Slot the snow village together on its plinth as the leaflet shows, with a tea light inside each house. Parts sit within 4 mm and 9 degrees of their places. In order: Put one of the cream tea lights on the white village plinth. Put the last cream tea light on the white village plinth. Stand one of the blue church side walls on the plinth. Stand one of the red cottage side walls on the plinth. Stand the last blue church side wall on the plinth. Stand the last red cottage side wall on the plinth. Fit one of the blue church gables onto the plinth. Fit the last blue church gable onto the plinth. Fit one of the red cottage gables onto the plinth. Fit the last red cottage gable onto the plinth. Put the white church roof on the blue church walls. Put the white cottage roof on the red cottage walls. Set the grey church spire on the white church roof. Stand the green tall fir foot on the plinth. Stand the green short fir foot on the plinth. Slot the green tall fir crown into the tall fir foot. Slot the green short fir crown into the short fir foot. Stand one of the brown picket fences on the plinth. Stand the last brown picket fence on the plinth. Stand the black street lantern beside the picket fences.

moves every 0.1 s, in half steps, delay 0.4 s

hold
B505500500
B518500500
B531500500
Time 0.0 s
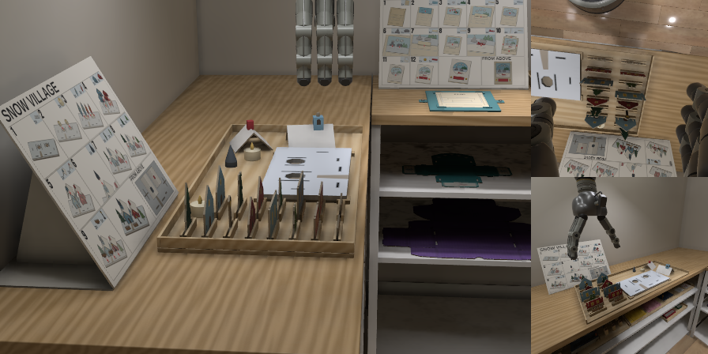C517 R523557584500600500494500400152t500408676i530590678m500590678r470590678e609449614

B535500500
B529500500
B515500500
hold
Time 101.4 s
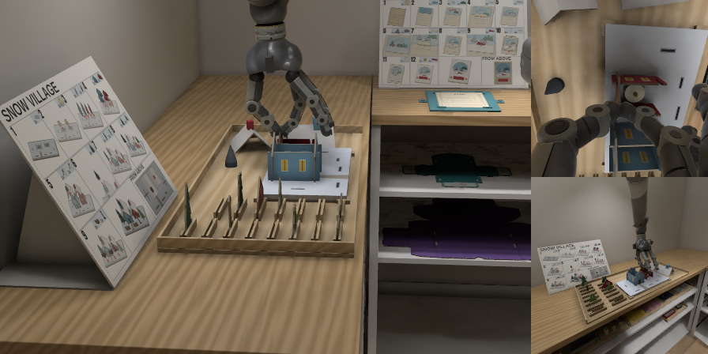C517 R505605670508600499599492487000t500489675i530596676m500508678r470595676e559485611

R500502500500500500500
hold
Rt500520490m500466480
Rt500507497m500488495
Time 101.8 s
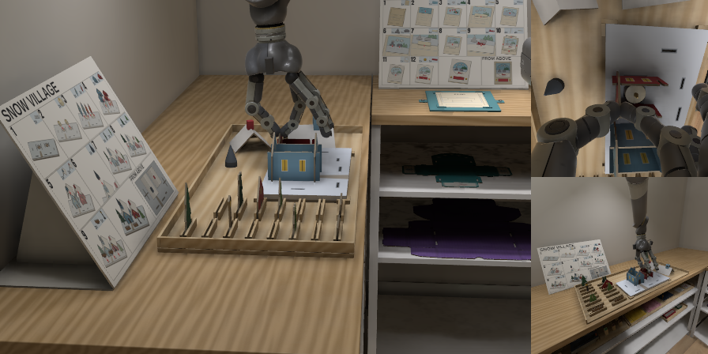C517 R505605670508600499599492487000t500489675i530596676m500508678r470595676e559485611

Rt500499500m500501500
Rt500498500m500502500
R500502500t500497500m500502500
Rt500496500m500503500
Rt500493500i500514492m500506499r500515492
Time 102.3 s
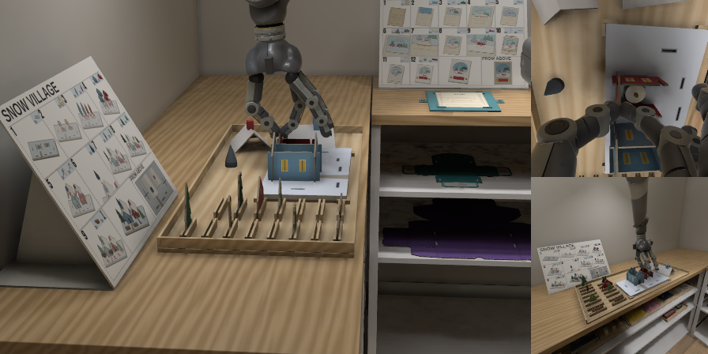C517 R505605670508600499599492487000t500489675i530596676m500509678r470595676e559485611

Ri500517490r500520489
Rt500497501i500518489m500504500r500523486
Ri500516489r500515489
Ri500513490r500510492
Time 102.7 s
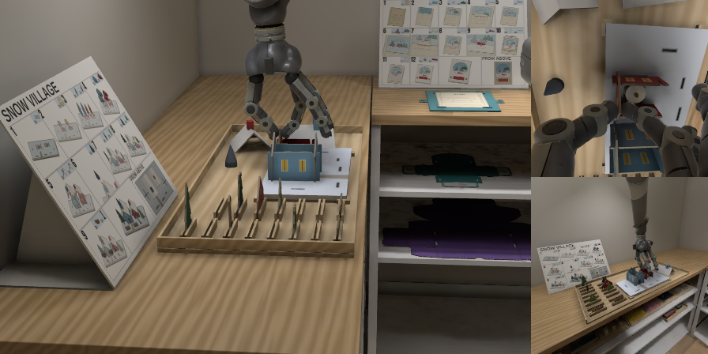C517 R505606670508600499599492487004t500485675i530596676m500513678r470595676e559485611

Rr500506495
hold
Ri500504496
Rr500501499
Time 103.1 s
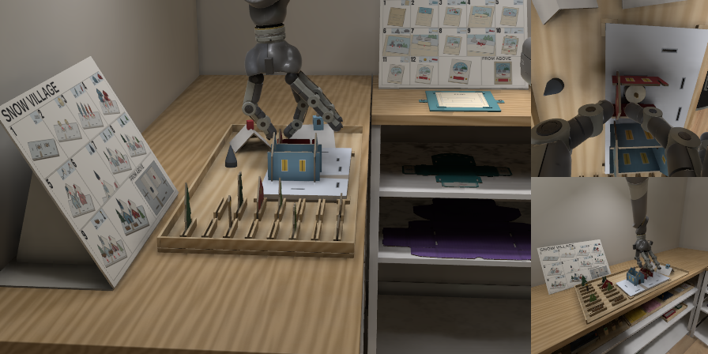C517 R505606670508600499599492487013t500481676i530618663m500517678r470619662e559485611

hold
Ri500503497
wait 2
R500486500
R501474496i500503497
R500460483
R495454465501500503500
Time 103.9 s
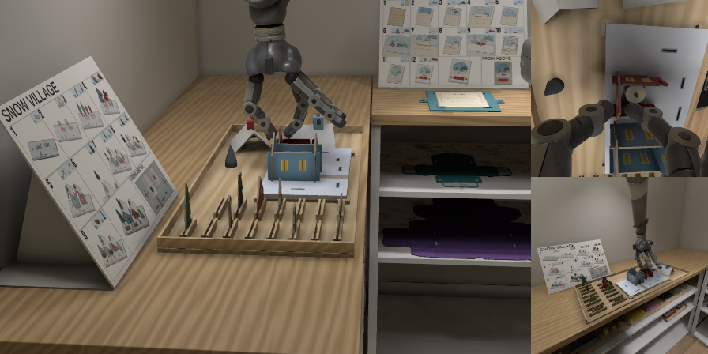C517 R505606670508600499599492487013t500481676i530620661m500517678r470623658e559485611

R491456438i500503497
R489464417501500503500
R486478401i500503497
R486490393501498503500i500503497
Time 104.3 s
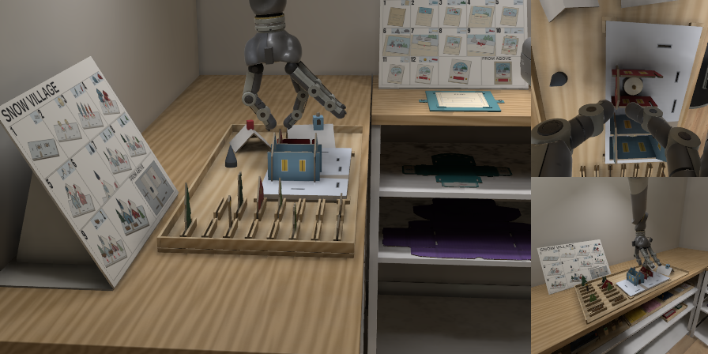C517 R505598666507600499599493487013t500481676i530619662m500517678r470623658e563480608

R484498392i500503497
R486502393499500502500
R484508392499500504500i500505496
R484510392i500506495
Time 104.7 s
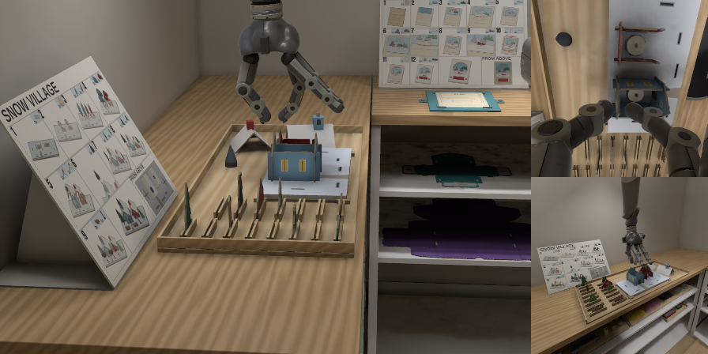C517 R502592645505600500599496488013t500481676i530617664m500517678r470623658e570475597

R487514399501500503500
R488520407i500505496
R489526424499500502500i500505496
R491530446498500503500i500505496
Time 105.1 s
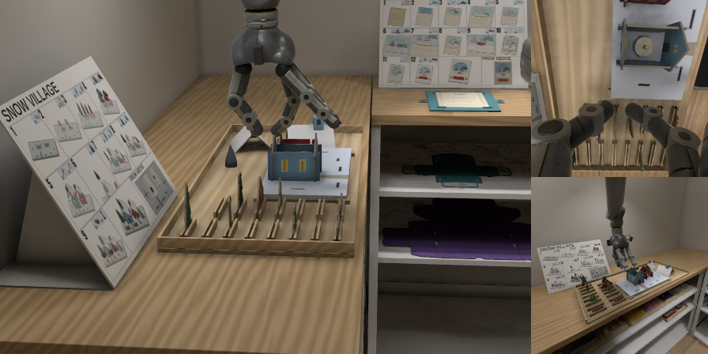C517 R498594622502600500599498488013t500481676i530618663m500517678r470623658e575476587

R495528472i500503497
R500524490
R499514497i500502498
hold
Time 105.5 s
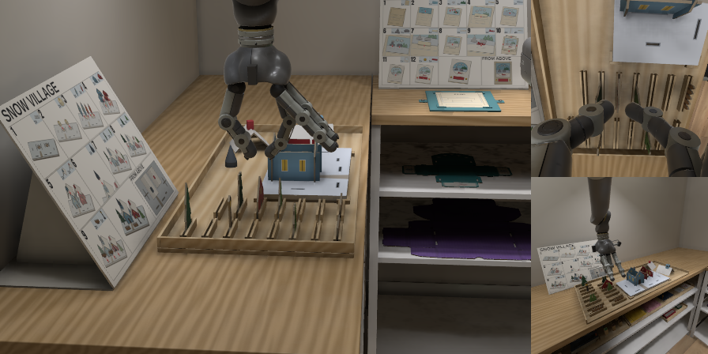C517 R496599605501600500599499487013t500481676i530622659m500517678r470623658e577480579

hold
R502506501t500501500
R502514501t500504498i500499501m500495498r500500499
R502520501t500502500i500501500m500498500r500501499
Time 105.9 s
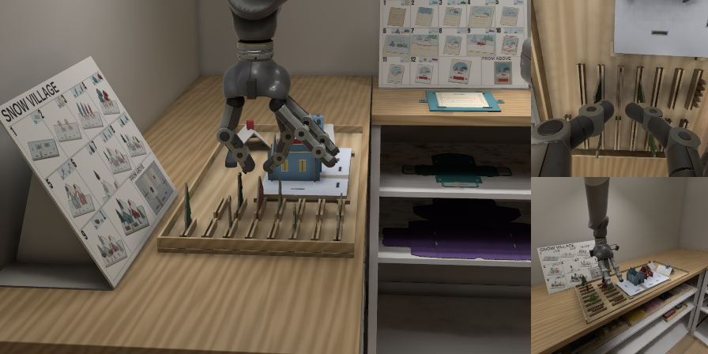C517 R496602603500600500599500487013t500481676i530624657m500517678r470623658e576482579

R500524500t500504498i500498502m500494498r500501499
R500520500t500507497i500494505m500490496r500499501
R500514500t500499501i500499500m500501501r500504496
Ri500504497m500504502
Rt500496502i500508493m500506503
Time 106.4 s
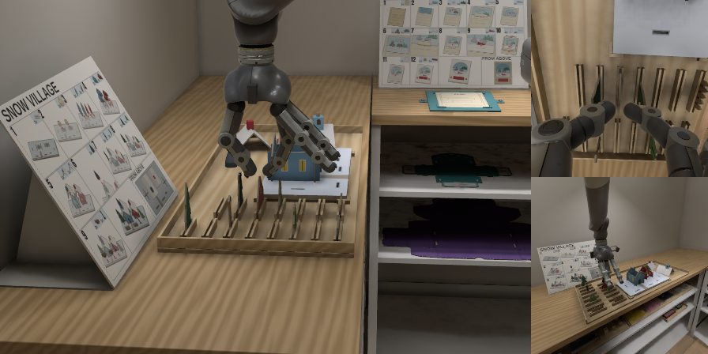C517 R496606603500600500599500488008t500483675i530625657m500515677r470621660e575484578

Ri500505496m500502501r500505496
R500500500t500499500r500503497
Rr500504497
Rr500501499
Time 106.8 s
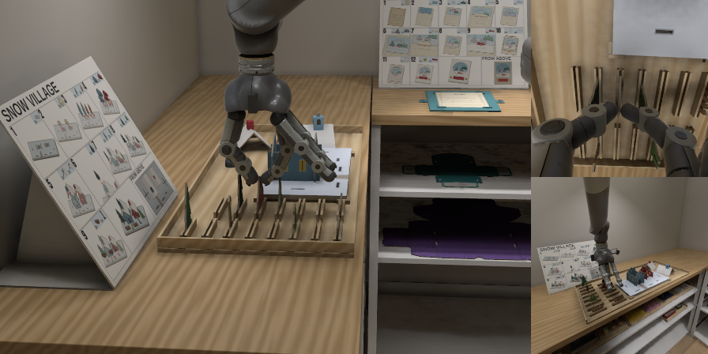C517 R496608603500600500599500487007t500484676i530622660m500514678r470621660e574485578

hold
hold
Rr500502498
Rt500505500m500495500r500502498
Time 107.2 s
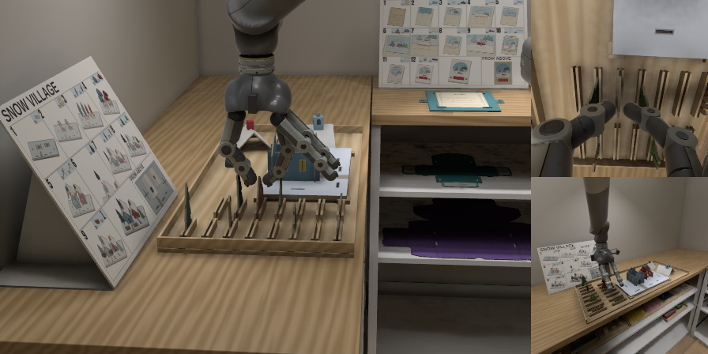C517 R496608603500600500599500487009t500483676i530624657m500515678r470625657e574485578

hold
Rt500505500m500495500
Rt500505500m500495500
R500496500t500503499m500494498
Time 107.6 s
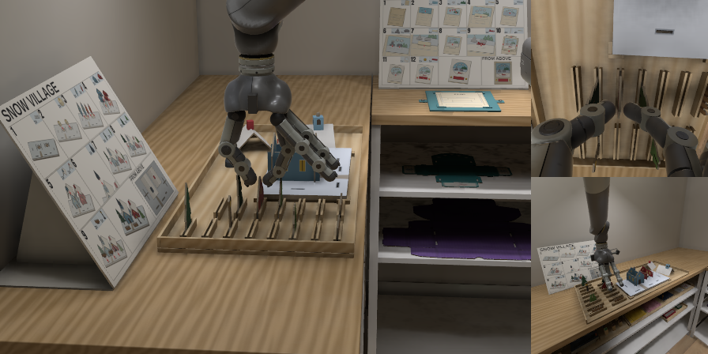C517 R496608603500600500599500487009t500483676i530624657m500515678r470623659e574485578

R500486500t500514493i500497503m500478488r500499500
R501472503t500523487i500493506m500463477r500496503
R503456507t500527484i500493506m500459472r500493506
R506444519501500498500i500492506r500494504
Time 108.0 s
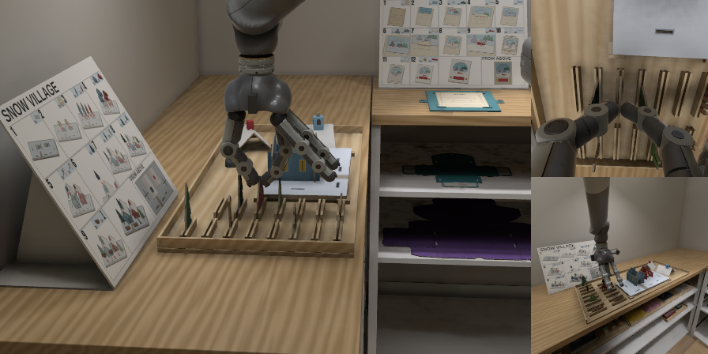C517 R496608603500600500599500487000t500487676i530624657m500511679r470622660e574485578

R515442542t500526485i500492506m500459473r500495503
R525448563499500497500i500492506r500496503
R530458581499500497500i500492505r500492505
R533468590501500496500i500493505
